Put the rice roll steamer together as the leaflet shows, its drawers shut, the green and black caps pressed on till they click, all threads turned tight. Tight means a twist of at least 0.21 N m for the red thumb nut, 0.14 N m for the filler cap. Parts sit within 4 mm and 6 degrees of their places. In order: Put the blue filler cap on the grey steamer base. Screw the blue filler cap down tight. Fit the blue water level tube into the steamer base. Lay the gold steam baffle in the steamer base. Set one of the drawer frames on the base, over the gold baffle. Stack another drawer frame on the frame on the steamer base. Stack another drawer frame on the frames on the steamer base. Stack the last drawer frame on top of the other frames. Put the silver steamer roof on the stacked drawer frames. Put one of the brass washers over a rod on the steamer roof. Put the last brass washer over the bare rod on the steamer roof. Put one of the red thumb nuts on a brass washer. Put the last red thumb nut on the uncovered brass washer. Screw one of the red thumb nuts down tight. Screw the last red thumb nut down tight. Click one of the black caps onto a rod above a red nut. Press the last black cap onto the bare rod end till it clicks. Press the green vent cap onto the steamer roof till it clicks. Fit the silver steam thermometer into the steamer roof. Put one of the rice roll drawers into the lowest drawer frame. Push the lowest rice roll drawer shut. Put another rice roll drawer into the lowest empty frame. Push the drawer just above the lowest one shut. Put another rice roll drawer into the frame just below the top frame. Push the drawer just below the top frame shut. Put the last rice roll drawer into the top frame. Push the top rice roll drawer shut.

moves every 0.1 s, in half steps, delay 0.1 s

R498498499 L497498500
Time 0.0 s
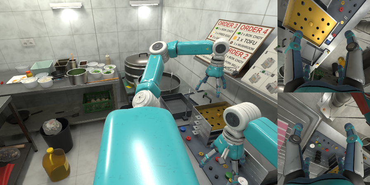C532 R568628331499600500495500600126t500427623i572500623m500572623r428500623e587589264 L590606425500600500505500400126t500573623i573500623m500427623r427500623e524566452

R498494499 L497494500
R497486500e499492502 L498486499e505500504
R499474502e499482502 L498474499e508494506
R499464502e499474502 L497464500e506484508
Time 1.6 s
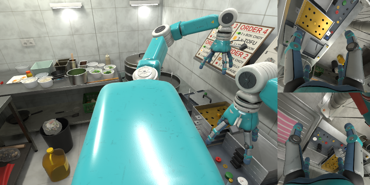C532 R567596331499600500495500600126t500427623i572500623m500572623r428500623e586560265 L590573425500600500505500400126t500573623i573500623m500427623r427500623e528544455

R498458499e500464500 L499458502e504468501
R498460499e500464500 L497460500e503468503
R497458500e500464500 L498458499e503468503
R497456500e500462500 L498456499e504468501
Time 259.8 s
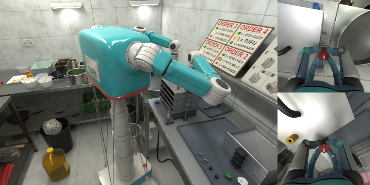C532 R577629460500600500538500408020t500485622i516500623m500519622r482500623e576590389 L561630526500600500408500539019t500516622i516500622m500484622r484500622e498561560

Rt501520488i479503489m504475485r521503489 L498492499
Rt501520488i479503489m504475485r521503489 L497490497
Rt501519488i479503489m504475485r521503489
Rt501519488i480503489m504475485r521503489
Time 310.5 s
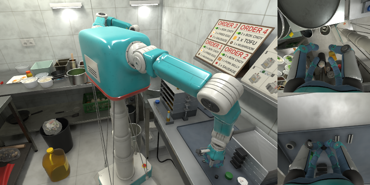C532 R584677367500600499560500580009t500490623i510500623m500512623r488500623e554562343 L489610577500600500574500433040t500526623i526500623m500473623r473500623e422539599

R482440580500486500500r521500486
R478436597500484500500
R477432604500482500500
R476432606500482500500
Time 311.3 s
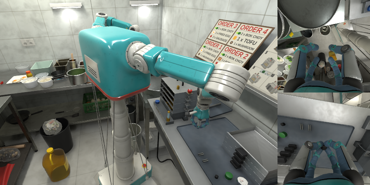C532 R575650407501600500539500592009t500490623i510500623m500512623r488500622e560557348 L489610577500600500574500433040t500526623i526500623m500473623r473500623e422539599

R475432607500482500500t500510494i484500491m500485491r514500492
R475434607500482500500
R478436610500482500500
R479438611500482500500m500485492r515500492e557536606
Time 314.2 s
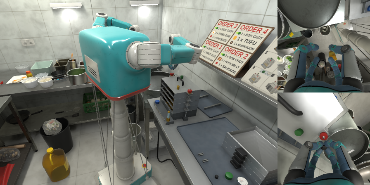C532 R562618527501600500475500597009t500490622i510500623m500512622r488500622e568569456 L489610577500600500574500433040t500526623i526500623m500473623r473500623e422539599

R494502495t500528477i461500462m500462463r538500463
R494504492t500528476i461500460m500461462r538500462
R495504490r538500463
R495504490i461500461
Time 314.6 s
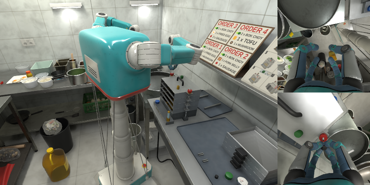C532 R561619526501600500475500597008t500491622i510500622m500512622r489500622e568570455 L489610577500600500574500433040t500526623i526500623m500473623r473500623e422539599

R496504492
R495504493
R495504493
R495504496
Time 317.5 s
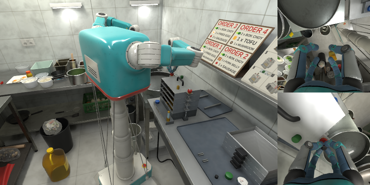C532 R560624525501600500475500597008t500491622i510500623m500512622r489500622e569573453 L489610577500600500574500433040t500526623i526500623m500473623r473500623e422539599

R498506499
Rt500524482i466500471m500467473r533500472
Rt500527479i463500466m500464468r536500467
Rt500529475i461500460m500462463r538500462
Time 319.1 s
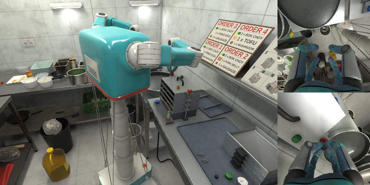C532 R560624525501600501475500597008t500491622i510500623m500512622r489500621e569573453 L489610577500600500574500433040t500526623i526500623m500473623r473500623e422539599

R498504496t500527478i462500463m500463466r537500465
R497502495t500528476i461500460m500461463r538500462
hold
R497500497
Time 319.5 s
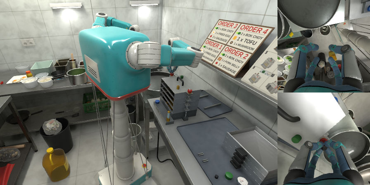C532 R560624524501600501475499597008t500491622i510500623m500512622r489500621e569573453 L490610577500600500574500433040t500526623i526500623m500473623r473500623e422539599

R494498498
hold
R494502498
R496502499t500524482i465500470m500466472r534500471
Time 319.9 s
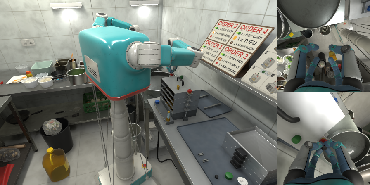C532 R560624524501600500475500597007t500491621i510500623m500512622r489500621e569573453 L489610577500600500574500433040t500526623i526500623m500473623r473500623e422539599

R497504500i466500471m500467473r533500472
R496504502t500526479i463500466m500464468r536500467
R497502503t500528476i461500460m500461463r538500462
R498500506
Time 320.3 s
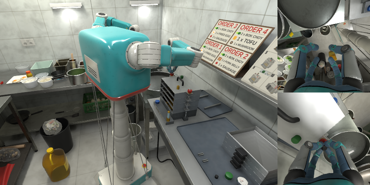C532 R560624524501600500475500597008t500491622i510500623m500512622r489500621e569573453 L489610577500600500574500433040t500526623i526500623m500473623r473500623e422539599

hold
R500498506
R503498503
R504498501
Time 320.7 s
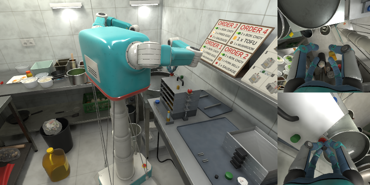C532 R560624525501600500475500597007t500491621i510500623m500512622r489500621e568573454 L489610577500600500574500433040t500526623i526500623m500473623r473500623e422539599

R504496498t500526479i463500466m500464468r535500467
R505498497t500528476i461500460m500462463r538500462
R503500497t500524482i465500470m500466472r534500471
R500504497t500521485i469500475m500470477r530500476
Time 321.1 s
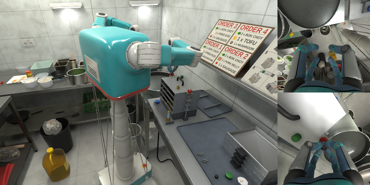C532 R561624525500600500475500597008t500491621i510500623m500512622r489500621e568573454 L490610577500600500574500433040t500526623i526500623m500473623r473500623e422539599

Rt500523482i466500471m500467473r533500472
R498504499t500526479i463500466m500464468r536500467
R497502500t500525480i464500467m500465469r535500468
R496500499t500521485i469500475m500470477r530500476
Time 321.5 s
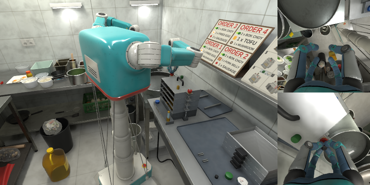C532 R561625525501600500475500597008t500491622i510500623m500512622r489500621e568573454 L490610577500600500574500433040t500526623i526500623m500473623r473500623e422539599

R496502499
R497506500
R497508500
R497512500t500524482i466500471m500467473r533500471
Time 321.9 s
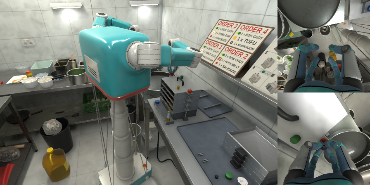C532 R561626525501600500475500597008t500491622i510500623m500512622r489500621e568574454 L489610577500600500574500433040t500526623i526500623m500473623r473500623e422539599

R498512499t500526479i463500466m500464468r536500467
R497512500t500529476i461500461m500462464r538500462
R498514499
R498516499
R498516499
R498518499
R500518497t500528476i461500460m500462463r538500464
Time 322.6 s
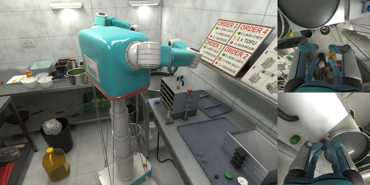C532 R561626525501600501475499597007t500491622i510500622m500512622r489500621e568574453 L489610577500600500574500433040t500526623i526500623m500473623r473500623e422539599

hold
R502498501500500500500
hold
hold
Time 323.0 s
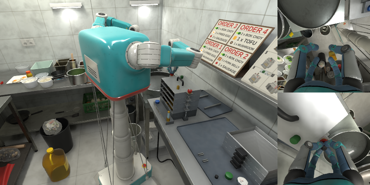C532 R561626525501600501474499597007t500491622i510500622m500512622r489500621e568574453 L489610577500600500574500433040t500526623i526500623m500473623r473500623e422539599

hold
hold
R500498500
hold
hold
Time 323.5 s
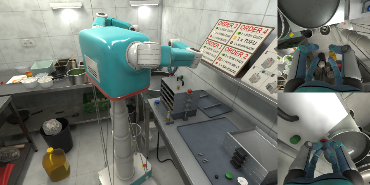C532 R561626525501600501474499597007t500491621i510500622m500512622r489500621e568574453 L489610577500600500574500433040t500526623i526500623m500473623r473500623e422539599

hold
R498498499
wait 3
Rt500527478i462500463m500463465r537500465
R500498500t500514491i478500485m500479486r521500486
R500500500t500499500i499500500m500499500r501500500
Rt500498500i501500500m500501500r499500500
R500502500t500498500i502500500m500502500r498500500
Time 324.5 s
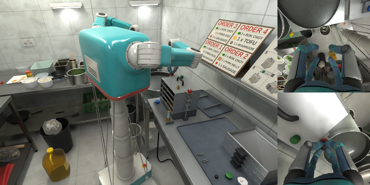C532 R561626525501600501475499597009t500490622i511500623m500513622r488500622e569574453 L489610577500600500574500433040t500526623i526500623m500473623r473500623e422539599

R500502500t500497499i503500499m500503499r497500499
Rt500493500i508500500m500507500r493500500
Rt500492501i509500500m500507501r493500501
Ri510500500m500504501r495500501
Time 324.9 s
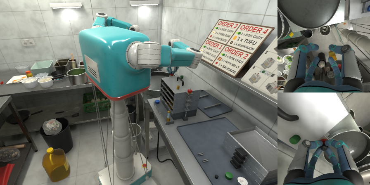C532 R561626525501600501475499597017t500485622i514500622m500516622r485500622e568574453 L489610577500600500574500433040t500526623i526500623m500473623r473500623e422539599

Ri507500501m500502501
Ri501500501
hold
Ri498500500
R498482499
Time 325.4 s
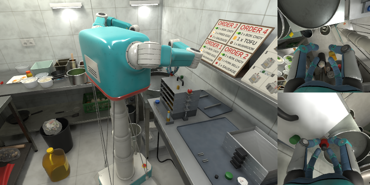C532 R561627525501600501475499597028t500479623i522500623m500521623r480500623e568574453 L490610577500600500574500433040t500526623i526500623m500473623r473500623e422539599

R498462499
R498456493500502500500
R499462483500504500500
R498470462500506500500
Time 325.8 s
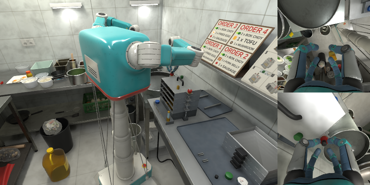C532 R561620524501600501475499597028t500479623i521500623m500521623r480500623e570571452 L489610577500600500574500433040t500526623i526500623m500473623r473500623e422539599

R498476438500510500500
R498484412500514500500
R498490391500518500500
R497496377499522502500
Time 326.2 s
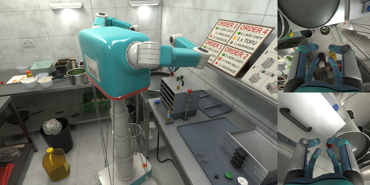C532 R561616512502600501482499598028t500479623i521500623m500521623r480500623e576572442 L490610577500600500574500433040t500526623i526500623m500473623r473500623e422539599

R497500367499524502500e538490378
R500506364500524500500e530480371
R502512365500524500500
R505520368500522503500
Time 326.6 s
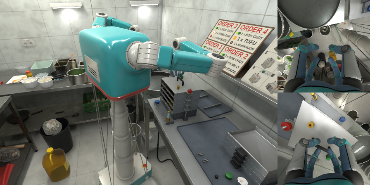C532 R561616484503600501499499600028t500479623i521500623m500521623r480500623e584572416 L490610577500600500574500433040t500526623i526500623m500473623r473500623e422539599

R509526369500522503500
R512534374499522502500
R517542375499522502500e457494362
R522548378499522502500e448478364
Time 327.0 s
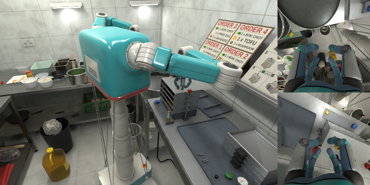C532 R564624452502600501519499598028t500479623i521500623m500521623r480500623e579571378 L490610577500600500574500433040t500526623i526500623m500473623r473500623e422539599

R524552376499524502500e440458376
R524552379500522500500
R527554381500522500500
R530556381500522500500
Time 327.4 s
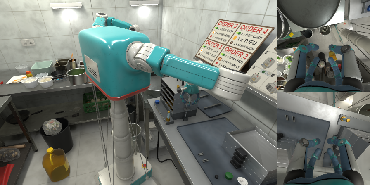C532 R568634428501600501533499594028t500479623i521500623m500521623r480500623e569563358 L490610577500600500574500433040t500526623i526500623m500473623r473500623e422539599

R530558381500522500500
R528558380499522502500
R528558380499522502500
R529558383500520500500
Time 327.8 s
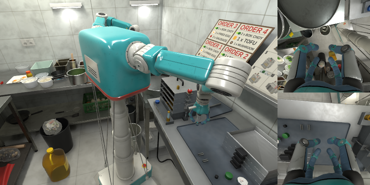C532 R575647402501600500549500587028t500479623i521500623m500521623r480500623e558551346 L489610577500600500574500433040t500526623i526500623m500473623r473500623e422539599

R529560383500520500500
R527558384500522500500
R526558383500522500500
R524556394497520500500
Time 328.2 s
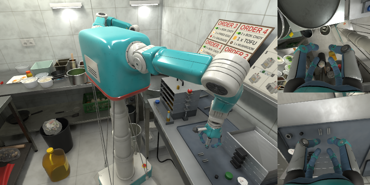C532 R582660377500600500562500578028t500479623i521500623m500521623r480500623e554550343 L489610577500600500574500433040t500526623i526500623m500473623r473500623e422539599

R521554410497516500500
R514552434500512500500
R509550458500508500500
R504534480
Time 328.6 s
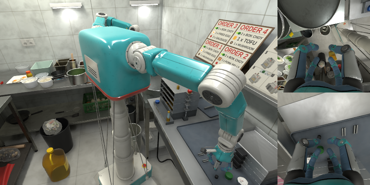C532 R587673357500600500572500570028t500479623i521500623m500521623r480500623e553558342 L489610577500600500574500433040t500526623i526500623m500473623r473500623e422539599

R501514493
hold
hold
R500498500
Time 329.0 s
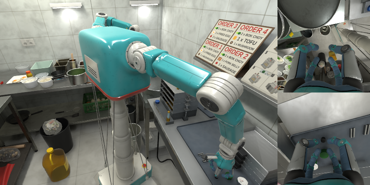C532 R587678355500600500573500569028t500479623i521500623m500521623r480500623e553563342 L489610577500600500574500433040t500526623i526500623m500473623r473500623e422539599

R498506499
R496516499
R496522499
R496524499
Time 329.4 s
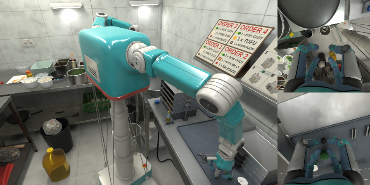C532 R587680354500600500573500569028t500479623i521500623m500521623r480500623e553566343 L489610577500600500574500433040t500526623i526500623m500473623r473500623e422539599

R498520499
R500514500
hold
hold
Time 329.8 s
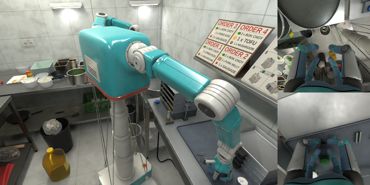C532 R587684354500600500573500569028t500479623i521500623m500521623r480500623e553569343 L489610577500600500574500433040t500526623i526500623m500473623r473500623e422539599

hold
Rt500504500i495500500m500495500r504500500
R498498499
Rt500504500i495500500m500495500
Rt500504500i495500500m500494500r504500500
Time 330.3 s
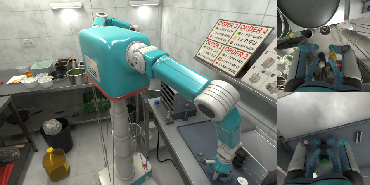C532 R587685354500600500573500569023t500482623i518500623m500518623r482500623e553569343 L489610577500600500574500433040t500526623i526500623m500473623r473500623e422539599

Rt500504500i495500500m500495500r504500500
Rt500504500i495500500m500494500r504500500
Rt500504500i494500499m500494499r504500500
Rt500499500i498500499m500499499r504500500
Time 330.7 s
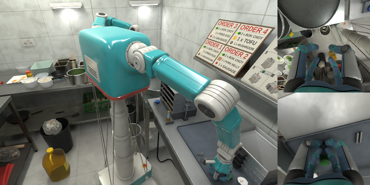C532 R587685354500600500573500569013t500487623i513500624m500513624r486500623e553569343 L489610577500600500574500433040t500526623i526500623m500473623r473500623e422539599

Rt500501499i497500498m500496498r501500499
Rt500505497i492500496m500491495r506500496
Rt500510495i487500493m500486493r511500493
Rt500511495i485500493m500485492r514500493
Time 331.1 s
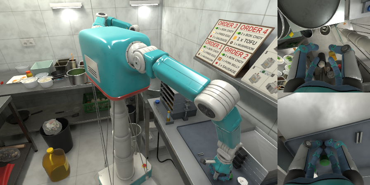C532 R587685354500600500573500569011t500487623i512500623m500511623r488500622e553569343 L489610577500600500574500433040t500526623i526500623m500473623r473500623e422539599

Ri486500493
Rt500507496i491500495m500490495r508500496
Rr509500496
Ri491500495
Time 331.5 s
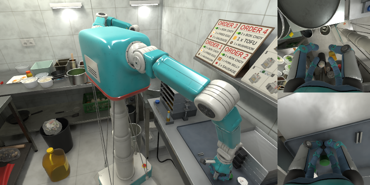C532 R587685354500600500573500569010t500487623i511500623m500511623r488500623e553569343 L489610577500600500574500433040t500526623i526500623m500473623r473500623e422539599

Rt500507497
hold
hold
R499474502t500511495i486499493m500486493r513499493
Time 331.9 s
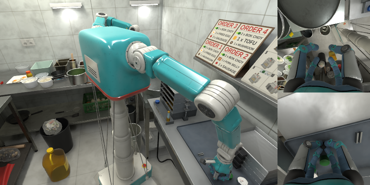C532 R587685354500600500573500569011t500487623i511500623m500511623r488500623e553569343 L489610577500600500574500433040t500526623i526500623m500473623r473500623e422539599

R499450504t500512494i485499492m500484492r515499492
R499440523500492500500m500484491r515499491
R495438546500486500500i485499492r515499491
R495436571500478500500i485499492r515499491
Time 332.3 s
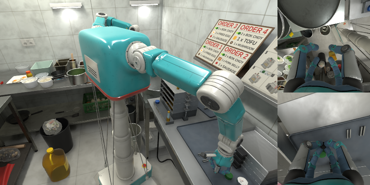C532 R587675358500600500570500572010t500487623i511500623m500510623r488500622e553561342 L489610577500600500574500433040t500526623i526500623m500473623r473500623e422539599

R493434591500470500500i485499492r515499492
R492430606500466500500
R491428610500466500500
R491428610502466501500
